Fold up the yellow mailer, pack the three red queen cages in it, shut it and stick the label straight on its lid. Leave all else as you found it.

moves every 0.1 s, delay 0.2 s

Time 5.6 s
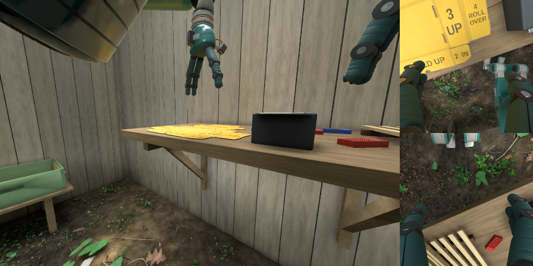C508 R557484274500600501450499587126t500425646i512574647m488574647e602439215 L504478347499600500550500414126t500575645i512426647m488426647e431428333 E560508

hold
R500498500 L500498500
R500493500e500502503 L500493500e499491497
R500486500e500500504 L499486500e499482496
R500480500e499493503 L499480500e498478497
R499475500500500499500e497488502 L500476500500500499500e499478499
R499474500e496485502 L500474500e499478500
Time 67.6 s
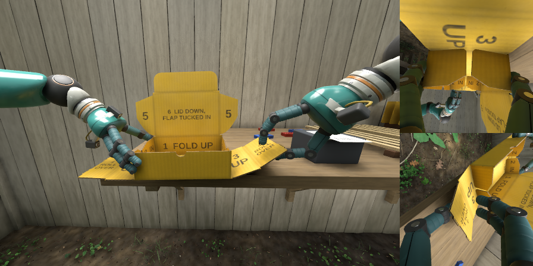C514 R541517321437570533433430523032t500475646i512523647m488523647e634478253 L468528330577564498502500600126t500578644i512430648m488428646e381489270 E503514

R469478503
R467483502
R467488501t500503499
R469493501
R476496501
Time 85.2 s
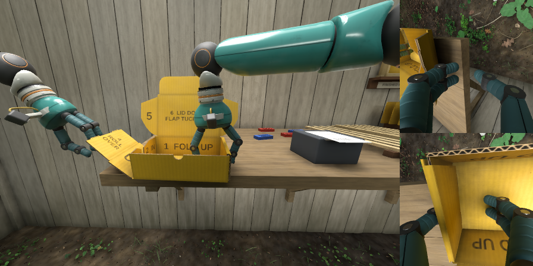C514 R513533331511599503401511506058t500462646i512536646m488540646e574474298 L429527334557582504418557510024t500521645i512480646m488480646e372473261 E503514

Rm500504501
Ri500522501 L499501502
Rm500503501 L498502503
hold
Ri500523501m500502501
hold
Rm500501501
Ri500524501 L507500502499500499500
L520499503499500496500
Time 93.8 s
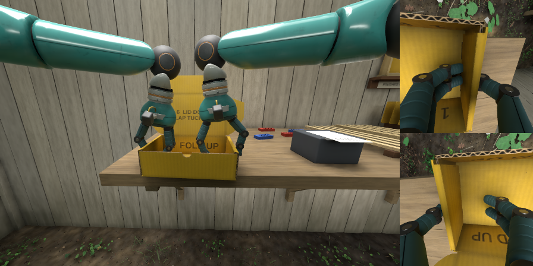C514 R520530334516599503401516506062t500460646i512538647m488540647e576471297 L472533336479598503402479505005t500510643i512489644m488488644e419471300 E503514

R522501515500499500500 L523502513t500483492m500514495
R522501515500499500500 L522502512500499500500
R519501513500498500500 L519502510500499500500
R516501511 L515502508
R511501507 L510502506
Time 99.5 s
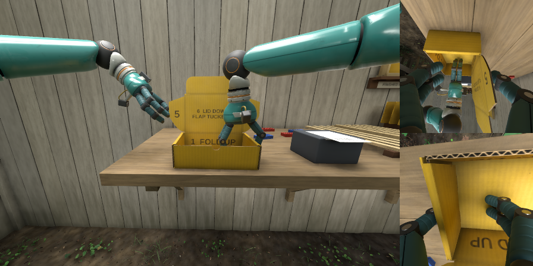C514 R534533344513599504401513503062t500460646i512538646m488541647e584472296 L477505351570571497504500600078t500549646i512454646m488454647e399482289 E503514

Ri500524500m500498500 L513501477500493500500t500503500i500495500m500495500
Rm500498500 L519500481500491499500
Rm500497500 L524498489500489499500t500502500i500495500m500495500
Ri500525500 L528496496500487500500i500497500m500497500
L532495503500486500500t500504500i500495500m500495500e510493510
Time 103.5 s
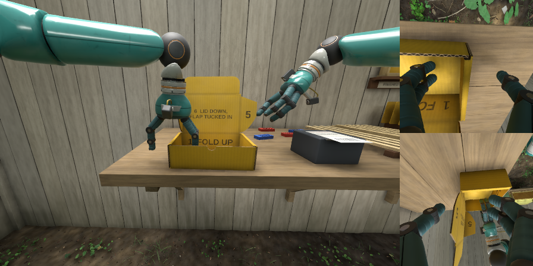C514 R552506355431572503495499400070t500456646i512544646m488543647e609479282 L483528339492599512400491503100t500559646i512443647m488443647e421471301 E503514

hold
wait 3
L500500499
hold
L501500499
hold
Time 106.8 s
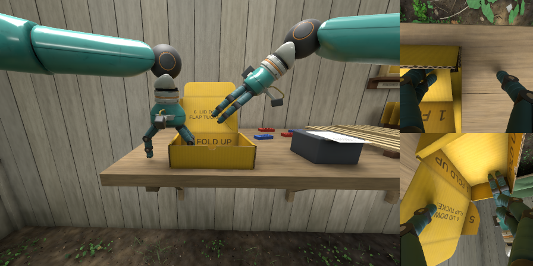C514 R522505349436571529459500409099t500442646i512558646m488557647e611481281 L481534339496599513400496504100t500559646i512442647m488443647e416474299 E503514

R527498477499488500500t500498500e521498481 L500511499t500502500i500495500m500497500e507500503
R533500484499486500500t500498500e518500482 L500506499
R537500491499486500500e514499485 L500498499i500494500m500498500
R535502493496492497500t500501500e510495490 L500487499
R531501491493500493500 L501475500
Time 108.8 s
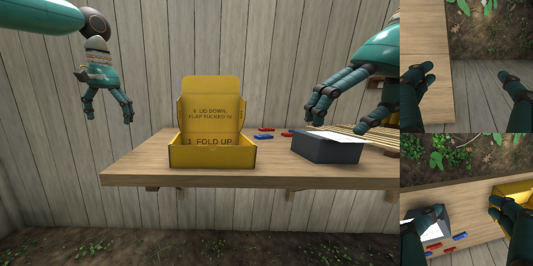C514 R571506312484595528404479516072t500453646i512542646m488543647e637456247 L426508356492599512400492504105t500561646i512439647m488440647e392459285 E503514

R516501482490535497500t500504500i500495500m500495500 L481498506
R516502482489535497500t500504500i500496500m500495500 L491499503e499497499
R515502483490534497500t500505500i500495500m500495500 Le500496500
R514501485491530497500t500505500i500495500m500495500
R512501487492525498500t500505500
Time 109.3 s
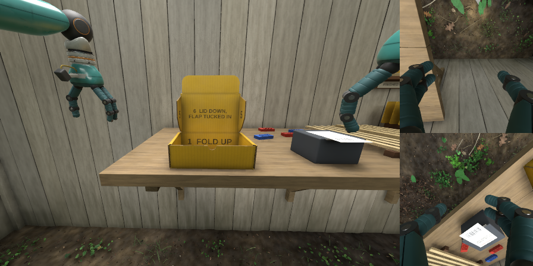C514 R580507302503599514434491574059t500460646i512536647m488536647e637454247 L416507359492599513400492504105t500561646i512439647m488440647e391458284 E503514

R508501492495518499500t500505500
R505501495497511499500t500506499i500496499m500495499
Rt500502500i500499500m500499500
hold
R500500500500500500500
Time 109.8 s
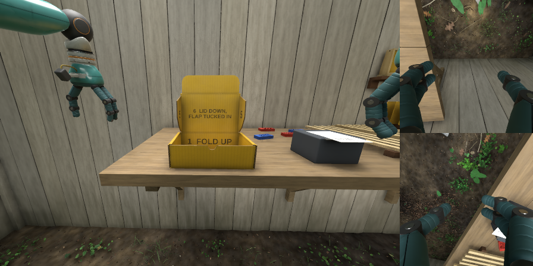C514 R584507297508600504458500591047t500467645i512531646m488531646e637454247 L416507359492599513400491504105t500561646i512439647m488440647e391458284 E503514

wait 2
B501498501
B504494502
B507490504
B509486506
B511482508
B514478509
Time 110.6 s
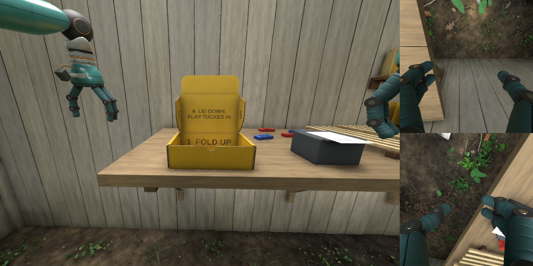C514 R584507297508600504458500591049t500466646i512532646m488532647e638454248 L416507359492599513400491504105t500561646i512439647m488440647e391458284 E503514

B516475511
B518472512
B519469513
B521467514
B522465515
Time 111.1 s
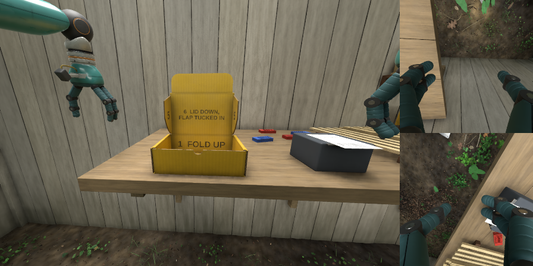C514 R584507297508600504458500591049t500466646i512532646m488532647e638454248 L416507359492599513400491504105t500561646i512439647m488440647e392458284 E503514

B524464516
B524464516
B524462516
B524462516
B524463516
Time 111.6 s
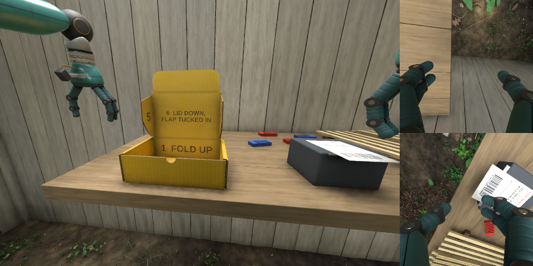C514 R584507297508600504458500591049t500466646i512532646m488532647e639454249 L416507359492599513400491504105t500561646i512439647m488440647e392458284 E503514

B524464516
B523465515
B522466514
B520469513
B518471513
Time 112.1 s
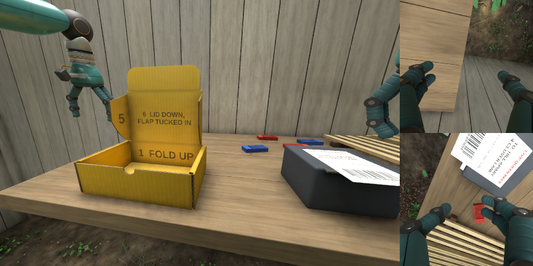C514 R584507297508600504458500591049t500466646i512532646m488532647e638454248 L416507359492599513400491504105t500561646i512439647m488440647e392458284 E503514

B516474512
B514477510
B512481508
B510485506
B508489505
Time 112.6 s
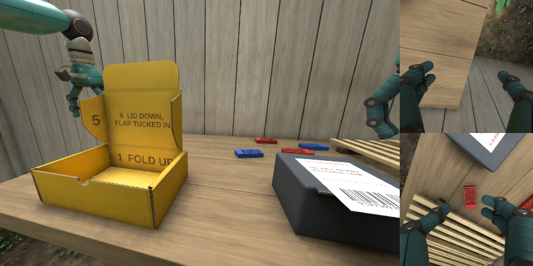C514 R584507297508600504458500591049t500466646i512532646m488532647e637454248 L416507359492599513400491504105t500561646i512439647m488440647e391458284 E503514

B505493503
B502496501
hold
hold
hold
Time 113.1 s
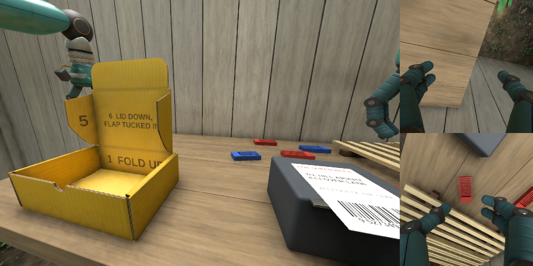C514 R584507297508600504458500591049t500466646i512532646m488532647e637454247 L416507359492599513400491504105t500561646i512439647m488440647e391458284 E503514

hold
hold
hold
R504520500
R507539501
R508543501500499500500
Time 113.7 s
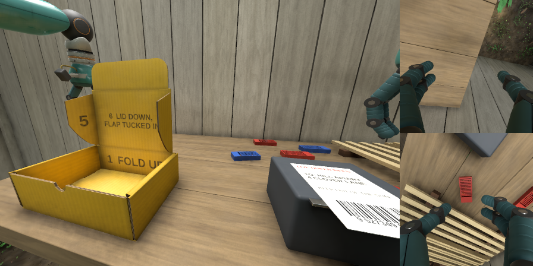C514 R584508297508600504458500591049t500466646i512532646m488532647e637455246 L416507359492599513400491504105t500561646i512439647m488440647e391458284 E503514

R506538501
R504531501
R503526501
R502520501
R501515500
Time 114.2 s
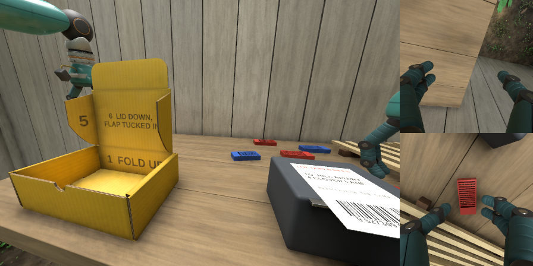C514 R588528298508600504457500590049t500466646i512532647m488532647e638461246 L416507359492599513400491504105t500561646i512439647m488440647e391458284 E503514

R501509500t500504499i500497499m500497499
R500504500t500504500i500497500m500497500
R500502500t500511500i500489500m500489500
Rt500511500i500489500m500489500
Rt500505500i500496500m500496500
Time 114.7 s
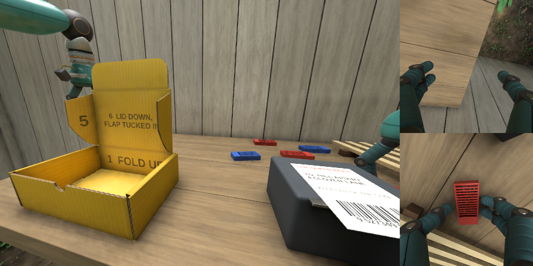C514 R588534298508600504457500590043t500470645i512530646m488530646e638463246 L416507359492599513400491504105t500561646i512439647m488440647e391458284 E503514

Rt500503499m500499499
Rt500506498i500497499m500497499
Rt500508497i500494498m500494498
hold
Rt500508498i500492498m500492498
hold
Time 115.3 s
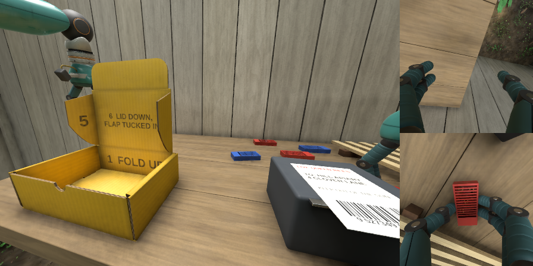C514 R588534298508600504457500590032t500476645i512525646m488525646e638463246 L416507359492599513400491504105t500561646i512439647m488440647e391458284 E503514

R500498500
R499487500i500494499
R497472499
R496458498
R493453497500502500500
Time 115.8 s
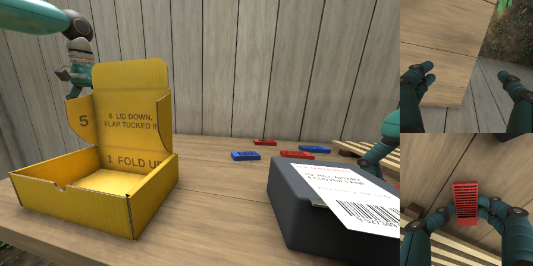C514 R588530298508600504457500590032t500475645i512524646m488524646e638461245 L416507359492599513400491504105t500561646i512439647m488440647e391458284 E503514

R485465493500507500500
R475481488499512500500e494499516
R461491483499515500500e489506528
R448493479500515500500e481510541
R437493475500515500500
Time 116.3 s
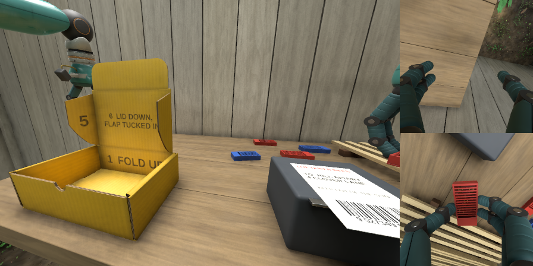C514 R579513294508600503469500595032t500475645i512524647m488524646e635457252 L416507359492599513400491504105t500561646i512439647m488440647e391458284 E503514

R431495473500515500500
R425496475500516500500e439504568
R420497477500516500500e424491565
R419497481500516501500
R421498485500516501500
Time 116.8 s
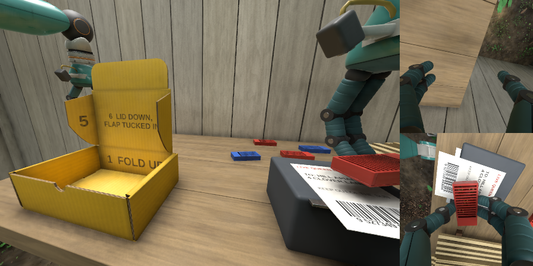C514 R542510280509600501497500600032t500475645i512524647m488524646e606461285 L416507359492599513400491504105t500561646i512439647m488440647e391458284 E503514

R425499493500515501500
R429499501500514501500
R431500509500509501500
R433500516
R434500519500501502500
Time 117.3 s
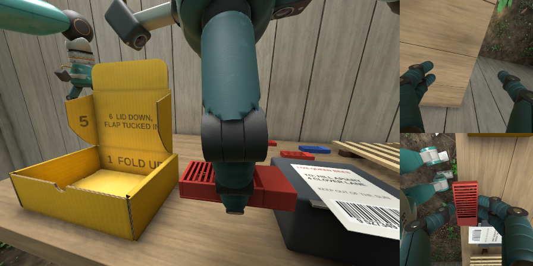C514 R502509275510600498523499597032t500475645i512524647m488524646e564458298 L416507359492599513400491504105t500561646i512439647m488440647e391458284 E503514

R437500521
R446503526
R456505533500500501500
R469508543
R481511548
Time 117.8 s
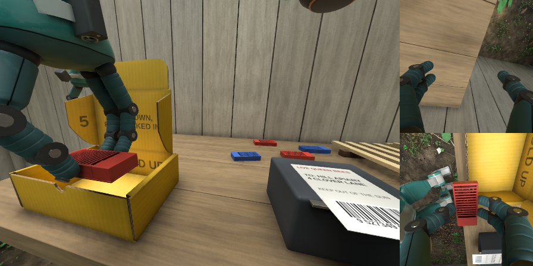C514 R469510286509600498525500597032t500475645i512524647m488524646e536458294 L416507359492599513400491504105t500561646i512439647m488440647e391458284 E503514

R490510540
R496506528
R499503514
hold
hold
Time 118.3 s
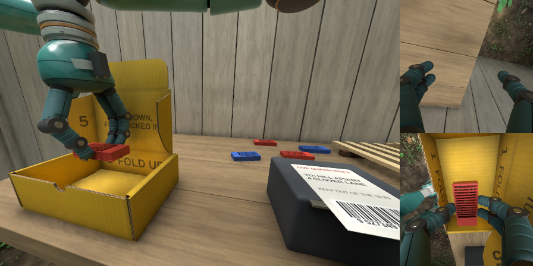C514 R461514304509600497525500597032t500475645i512524647m488524646e529460292 L416507359492599513400491504105t500561646i512439647m488440647e391458284 E503514

hold
R500500501
R499502501
R497516499
R494530498e495513498
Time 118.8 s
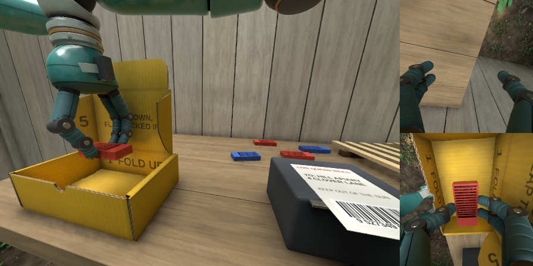C514 R461515305509600498525500597032t500475645i512524647m488524646e529460292 L416507359492599513400491504105t500561646i512439647m488440647e391458284 E503514

R495534498
R498530500i500493498m500494499
R500525500
R500520499
R500512500
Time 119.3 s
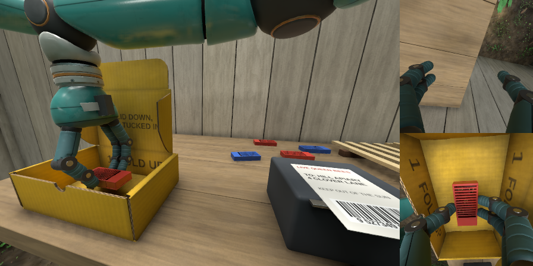C514 R459530305509600498525500597032t500475645i512524646m488524646e527468291 L416507359492599513400491504105t500561646i512439647m488440647e391458284 E503514

R500506500t500507498i500495499m500495499
R500502500t500502500i500498500m500498500
R500501500t500499500i500501500m500501500
Rt500498500i500502500m500502500
Rt500497500i500503500m500504500
Rt500497500i500503500
Rt500497500
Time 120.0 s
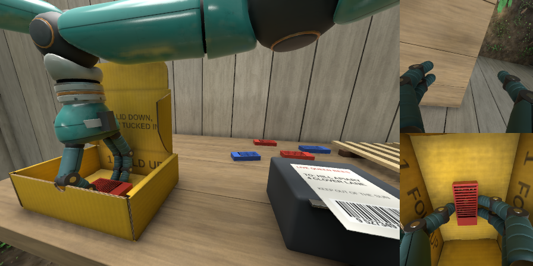C514 R459534304509600498525500597035t500473646i512526647m488526647e527471291 L416507359492599513400491504105t500561646i512439647m488440647e391458284 E503514

Ri500502500
Ri500502500
hold
R500498500
R500489500i500501500
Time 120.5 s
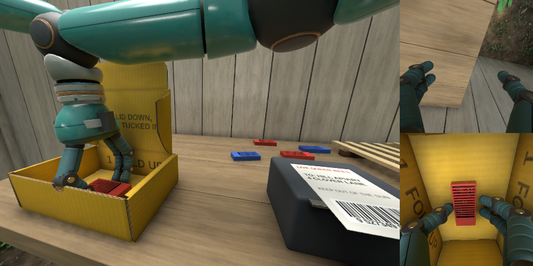C514 R459534304509600498525500597041t500470646i512529647m488529647e527471291 L416507359492599513400491504105t500561646i512439647m488440647e391458284 E503514

R501478499
R502464492
R505456482t500497500i500503500m500503500e508474504
R510459462e514475505
R516470446t500496500i500503500m500504500e517484506
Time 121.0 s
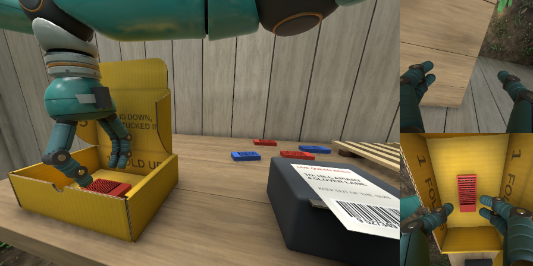C514 R460520301508600498525500597043t500470646i512530647m488529647e530463292 L416507359492599513400491504105t500561646i512439647m488440647e391458284 E503514

R527482452t500496500i500504500m500504500e524492508
R539491465t500496500m500504500e533497510
R552496475t500495500i500505500m500505500
R562499480
R563501483t500495500i500505500m500506500
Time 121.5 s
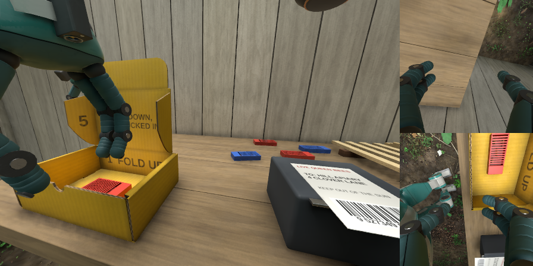C514 R478510279508600499524499597054t500464646i512535647m488535647e546458297 L416507359492599513400491504105t500561646i512439647m488440647e391458284 E503514

R560501487499498499500m500504500
R552501500500489498500t500495500i500506500m500506500e551494498
R547501517500479498500i500504500m500504500e549487493
R545501537501474497500t500494500i500506500m500506500e551493490
R543501552501473497500t500496500i500504500m500503500e549501488
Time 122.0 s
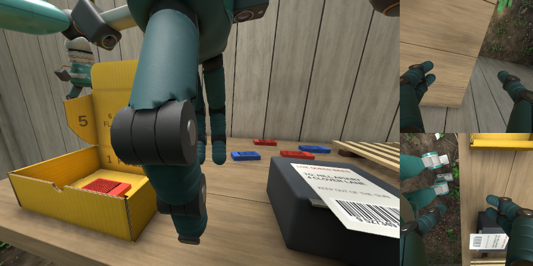C514 R508510277509600501508498600067t500458646i512541647m488542647e575456297 L416507359492599513400491504105t500561646i512439647m488440647e391458284 E503514

R541501556501473497500t500494500i500506500m500506500
R539500555501472497500t500496500i500504500m500504500
R537499554502472498500t500494500i500506500m500506500
R535500553502472498500t500497500i500504500
R534501554502471498500t500494500i500506500m500506500
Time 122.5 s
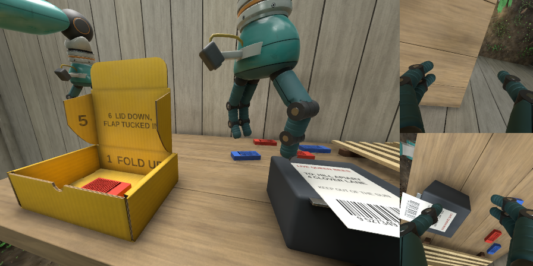C514 R530510307511599508459497591081t500450646i512548647m488548647e598457290 L416507359492599513400491504105t500561646i512439647m488440647e391458284 E503514

R532501555502471498500t500497500i500503500m500503500e516499490
R531500555503471497500t500496500i500504500m500504500
R531500555503471497500
R531501555502470498500
R530500554502471498500
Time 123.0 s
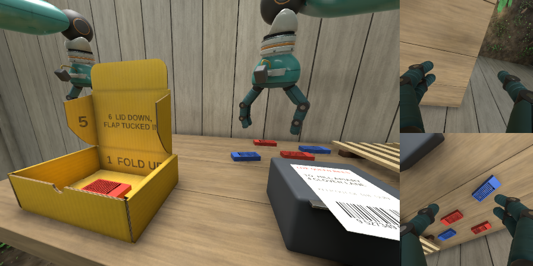C514 R548510337508598517418497557092t500445646i512554647m488554647e606458286 L416507359492599513400491504105t500561646i512439647m488440647e391458284 E503514

R528500553502471498500
R526502549502472498500
R523509543503475498500
R518516534502481499500
R511516523501487499500
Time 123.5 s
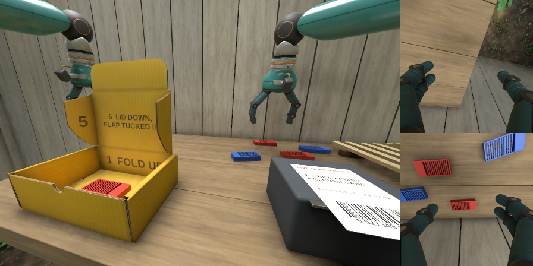C514 R564512364501597523400499510093t500444646i512555647m488555647e602461288 L416507359492599513400491504105t500561646i512439647m488440647e391458284 E503514

R506512513501492499500
R502507506
R500502501501499500500
R499500500
Re501496500
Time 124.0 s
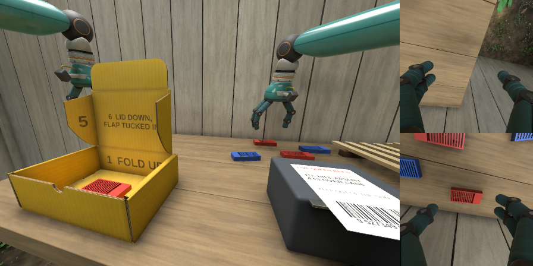C514 R567517371499597524400500496093t500444646i512555647m488555647e599465290 L416507359492599513400491504105t500561646i512439647m488440647e391458284 E503514

hold
hold
hold
hold
hold
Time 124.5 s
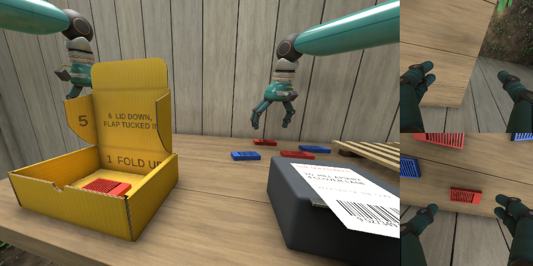C514 R567517371499597524400500496093t500444646i512555647m488555647e599463290 L416507359492599513400491504105t500561646i512439647m488440647e391458284 E503514

R500499500
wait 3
R500516507500509500500
R501531514500517500500
R501534514500516500500
R501527510500511499500
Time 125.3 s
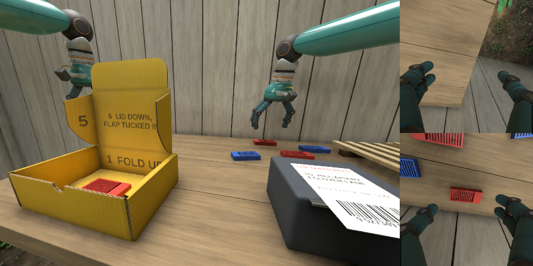C514 R567521373501597524400500505093t500444646i512555647m488555647e595467292 L416507359492599513400491504105t500561646i512439647m488440647e391458284 E503514

R501520506
R501516504t500502500i500498500m500498500
R501511503t500505500
R500506501i500497500
R500502500t500511500i500490500m500490500
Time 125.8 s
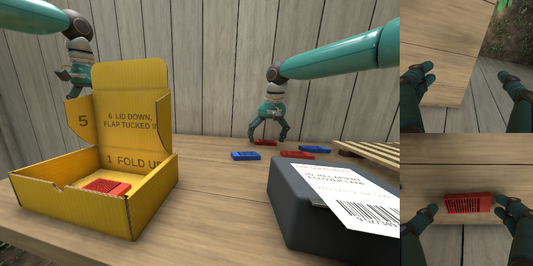C514 R568534378505597523402501518092t500445646i512554647m488554647e590472294 L416507359492599513400491504105t500561646i512439647m488440647e391458284 E503514

R500502500i500488500m500489500
R500502500500500500500i500488500m500489500
Rt500495500i500500501m500500499
Rt500499500i500500501m500498500
Rt500504500i500498500m500496500
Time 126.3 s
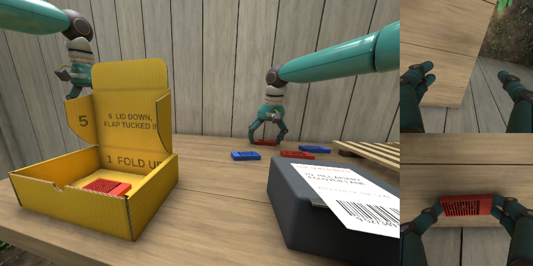C514 R567534378504597524402500518077t500453646i512547646m488547647e590472294 L416507359492599513400491504105t500561646i512439647m488440647e391458284 E503514

Rt500509500i500491500m500492500
Rm500492500
Rt500508500i500491500m500491500
hold
Rt500508499m500491499
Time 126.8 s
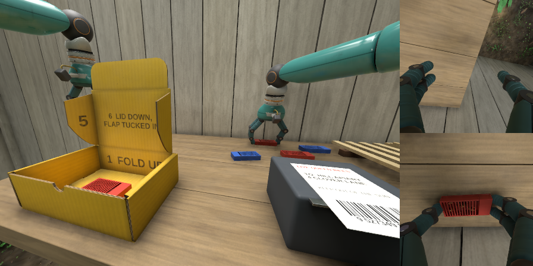C514 R567534378504597524402499518076t500453646i512546646m488546647e590472294 L416507359492599513400491504105t500561646i512439647m488440647e391458284 E503514

R502499499i500492500
R501488496
R499474493
R497459490
R496453484e516473493
R492464475500501500500
R488482465
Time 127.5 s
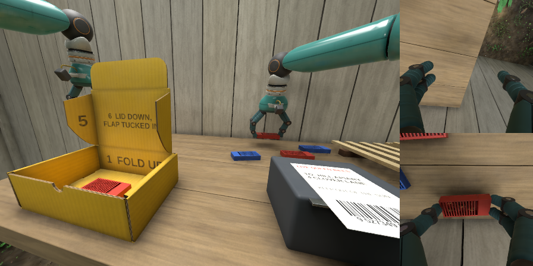C514 R567521374504597524402500518076t500452645i512545647m488545646e596464291 L416507359492599513400491504105t500561646i512439647m488440647e391458284 E503514

R481492455499501500500
R475493447
R469494438500501500500e520493486
R466495433e513491490
R463496431499501500500e506494495
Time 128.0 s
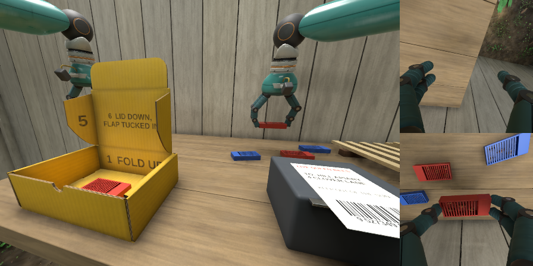C514 R557512351505597524402500520076t500452645i512545647m488545646e609459284 L416507359492599513400491504105t500561646i512439647m488440647e391458284 E503514

R461497431498502501500e496495502
R458498432e486497509
R456499435499501500500e476497516
R456499442e467497520
R456500448499501500500e458498523
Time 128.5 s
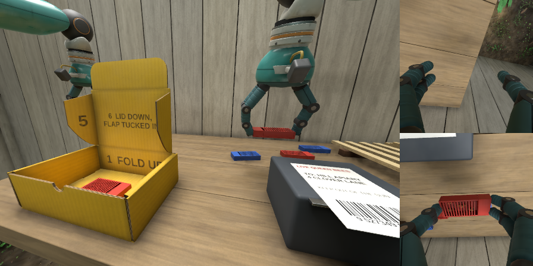C514 R537510314506597524402500522076t500452645i512545647m488545646e605456286 L416507359492599513400491504105t500561646i512439647m488440647e391458284 E503514

R451500453e445499525
R444500459499501500500e434498524
R441500477e432497517
R440500495500501501500
R437500508
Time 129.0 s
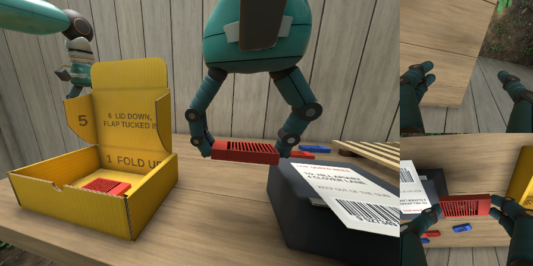C514 R510510288507597524403501523076t500452645i512545647m488545646e574455297 L416507359492599513400491504105t500561646i512439647m488440647e391458284 E503514

R436500516
R436501519
R439502521
R448507526
R460512529
